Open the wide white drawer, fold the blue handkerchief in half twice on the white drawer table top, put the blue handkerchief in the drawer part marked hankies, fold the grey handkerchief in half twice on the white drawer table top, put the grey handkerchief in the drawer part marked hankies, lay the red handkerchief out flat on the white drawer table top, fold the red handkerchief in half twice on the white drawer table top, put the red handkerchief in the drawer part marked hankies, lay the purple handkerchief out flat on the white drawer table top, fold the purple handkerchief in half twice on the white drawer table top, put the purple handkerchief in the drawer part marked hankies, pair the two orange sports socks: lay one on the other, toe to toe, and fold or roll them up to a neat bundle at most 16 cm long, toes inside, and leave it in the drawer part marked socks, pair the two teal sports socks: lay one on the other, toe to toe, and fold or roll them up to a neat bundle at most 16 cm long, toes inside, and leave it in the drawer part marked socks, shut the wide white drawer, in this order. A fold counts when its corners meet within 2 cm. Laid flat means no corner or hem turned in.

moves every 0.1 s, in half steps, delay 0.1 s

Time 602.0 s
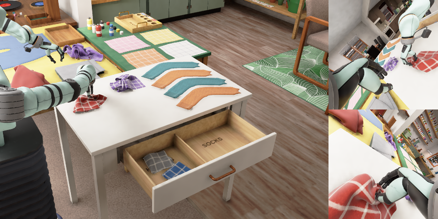C533 R405743652500600499495501600022t513522604i518557605m504557605e404682556 L365704670525597505406526478023t513478605i518443605m503443605e268629646

R496464480e513476500
R496464480504498500500e513496493
R492466476510500503500e514548476
R503460463520504501500e521590450
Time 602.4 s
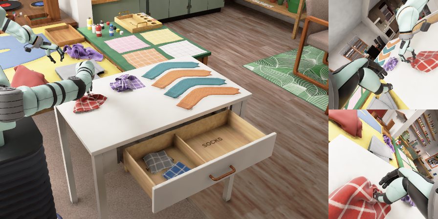C533 R405737651500600502493498600022t513522604i518557605m504557605e410678553 L365704670525597505406526478023t513478605i518443605m503443605e268629646

R519458453527508500500e520598436
R527462446529508501500e514586436
R527474442527508500500e508574435
R524488443525508499500e500566437
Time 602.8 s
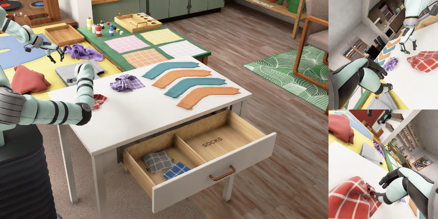C533 R409728642500598521499479598022t513522604i518557605m504557605e417698538 L365704670525597505406526478023t513478605i518443605m503443605e268629646

R523498445522506500500e494558441
R524504443521506499500e495550442
R527506442520506496500
R528506440521506499500
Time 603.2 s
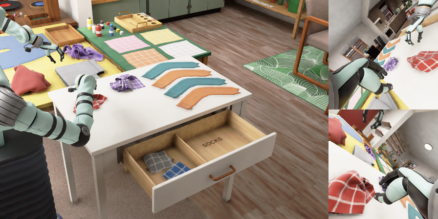C533 R416726629502592540504460592022t513522604i518557605m504557605e417715518 L365704670525597505406526478023t513478605i518443605m503443605e268629646

R532504440521508499500
R525504450516506499500e484528456
R515506465511504496500e480522477
R505504480e488510496
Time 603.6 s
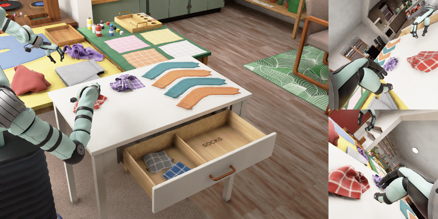C533 R421726620505587550507450586022t513522604i518557605m504557605e414722508 L365704670525597505406526478023t513478605i518443605m503443605e268629646

hold
hold
hold
hold
hold
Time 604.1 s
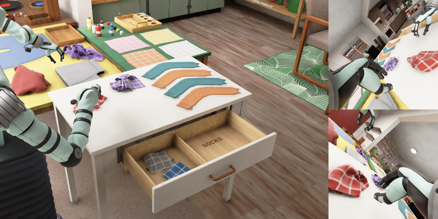C533 R422727619505586551508449586022t513522604i518557605m504557605e411724506 L365704670525597505406526478023t513478605i518443605m503443605e268629646

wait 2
R498502499
hold
R496502498
hold
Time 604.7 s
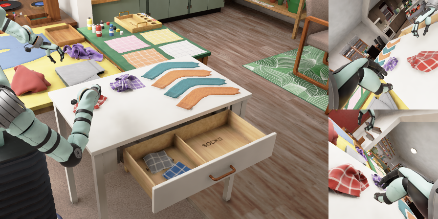C533 R422727619505586551508449586022t513522604i518557605m504557605e411724506 L365704670525597505406526478023t513478605i518443605m503443605e268629646

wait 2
R495500497
R491496500503496499500
R485490504507492499500
R474484507512486499500
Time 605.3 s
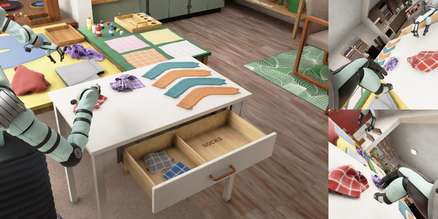C533 R421727620505585552506448585022t513522604i518557605m504557605e411724506 L365704670525597505406526478023t513478605i518443605m503443605e268629646

R464476509516480499500e504492513
R459466511522476500500e504492515
R455458513530476499500e505492516
R457448514537478498500e507492517
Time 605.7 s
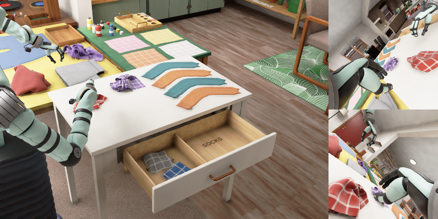C533 R414720623497577564493436577022t513522604i518557605m504557605e410724507 L365704670525597505406526478023t513478605i518443605m503443605e268629646

R462438514543480499500e507490517
R468428511546488503500
R480422508547498505500
R497422505546506507500
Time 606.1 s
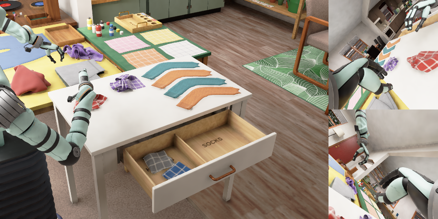C533 R407705628489553584486416552022t513522604i518557605m504557605e409725508 L365704670525597505406526478023t513478605i518443605m503443605e268629646

R514428503542516510500e508488520
R530440502534528512500e516484517
R547460504520538514500e507492521
R555482503507542517500e486500524
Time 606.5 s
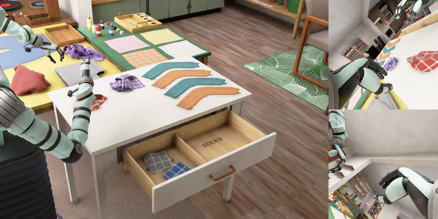C533 R413692630500527596499404527022t513522604i518557605m504557605e411723510 L365704670525597505406526478023t513478605i518443605m503443605e268629646

R553504502494540517500e479504525
R549530504482538518500e480504526
R540548504471532517500e486500524
R529564501463524515500e493496523
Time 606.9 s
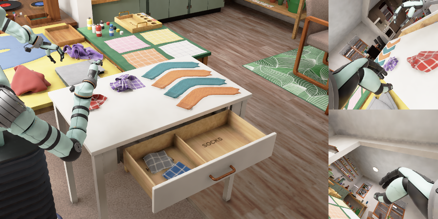C533 R426696632523536590519407532022t513522604i518557605m504557605e410723512 L365704670525597505406526478023t513478605i518443605m503443605e268629646

R514572498458516513500e496494521
R499574497454508511500e501490521
R487570494455500509500e505488521
R479562492459494506500e507488517
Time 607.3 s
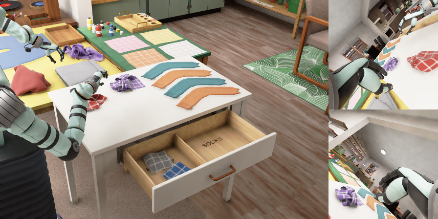C533 R428713632526565572531424557022t513522604i518557605m504557605e407724514 L365704670525597505406525478023t513478605i518443605m503443605e268629646

R476554490464492505500e510488516
R476544490471490504500e511488514
R478532491479490503500e511488514
R484520492486492502500e512486513
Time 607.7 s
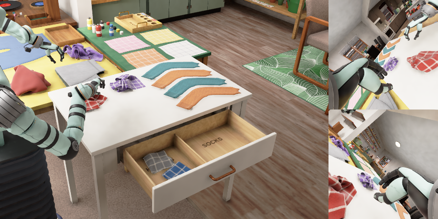C533 R424724630520581555529441576022t513522604i518557605m504557605e406724515 L365704670525597505406525478023t513478605i518443605m503443605e268629646

R489510495493496501500
R496502496497498501500
R497500496
hold
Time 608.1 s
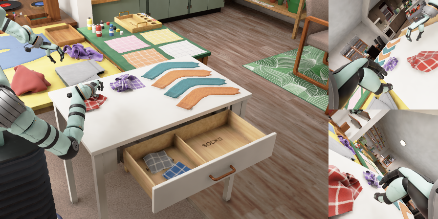C533 R422726630518584551527446579022t513522604i518557605m504557605e406723516 L365704670525597505406526478023t513478605i518443605m503443605e268629646

hold
R496502498 L521506488501508498500
R496506500e519484512 L547510481502514496500
R494508504e523480512 L570514477500520496500
R496510504e520482514 L584518475499524493500
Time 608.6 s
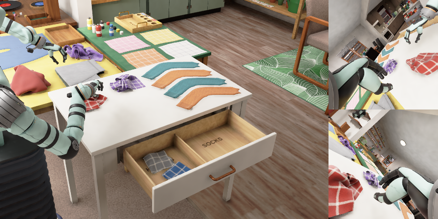C533 R422727630518584552527446579022t513522604i518557605m504557605e407723516 L370705669526596504405526483023t513478605i518443605m503443605e270634650

R496512504e513486515 L587522474499526493500
R494512504e508488515 L584524475502526492500
R492510503 L578524474502526492500
R493512501 L573526474499526493500
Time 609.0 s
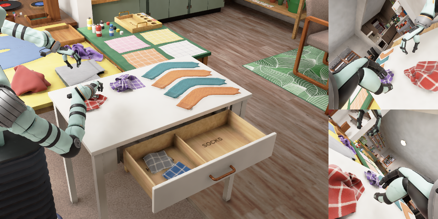C533 R421729632518584551528446579022t513522604i518557605m504557605e408722517 L389709664531595498405531502023t513478605i518443605m503443605e281654660

R493514501 L570530477499526493500
R495514502 L567532478500526491500
R495514502 L560532478502526492500
R493514501 L555532480502526492500
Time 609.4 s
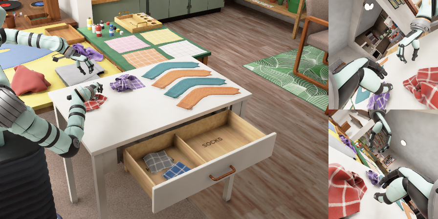C533 R420732633518584552527445579022t513522604i518557605m504557605e406723518 L407717659534593489410536523023t513478605i518443605m503443605e298675664

R493514501 L550538480501522494500
R496516500 L547542481500516496500
R496516500 L547546481500514496500
R496518500 L545552482502512496500
